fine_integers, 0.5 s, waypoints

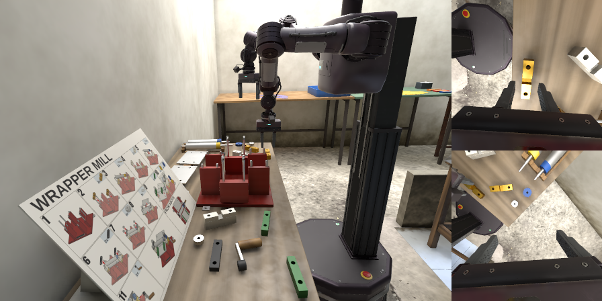R 441 -270 261, 0 0 -100, 76 -65 0, 110. L 356 -43 59, 0 0 -100, 100 -1 0, 42. Base. Camera 458 1080 440, 9 -94 -34, -100 -8 -4
44145,-26965,26101,-28482,-13160,-18,11000,35595,-4326,5898,-22320,-22107,37,4202,0,0,0

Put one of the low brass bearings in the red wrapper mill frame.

44167,-26969,26084,-28492,-13163,-27,11000,35707,-4468,1424,-22336,-22123,-85,4202,-6,-2,-2
